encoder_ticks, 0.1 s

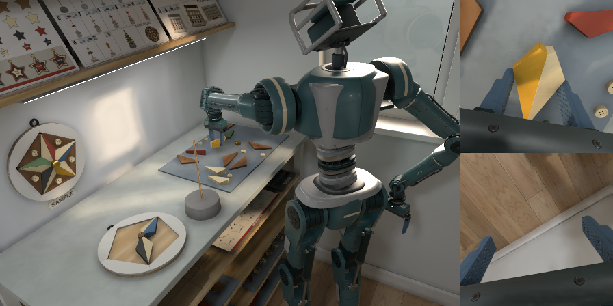R joints -44 38 -21 91 -163 37 -81, 39 -334 630, 0 2 -100, 95 33 1, 110. L joints 82 24 -112 45 103 -67 -37, 606 268 912, 0 0 -100, 83 56 0, 53. Torso joints 506. Base. Camera -913 639 1700, 84 -24 -48, -31 -95 -8
1549,2481,1806,3084,194,2463,1130,110,2980,2324,776,2555,3219,1283,1632,53,506,0,0,2048

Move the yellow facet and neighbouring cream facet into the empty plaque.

1548,2481,1806,3085,192,2464,1130,110,3016,2374,783,2622,3207,1261,1636,47,505,0,0,2048
